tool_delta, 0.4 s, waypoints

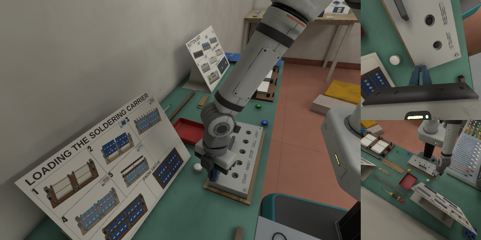R 70 516 375, 0 100 0, 73 0 -69, 7. Base. Camera 1370, -4 61 79, 100 6 0

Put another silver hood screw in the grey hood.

R500501506500500545515
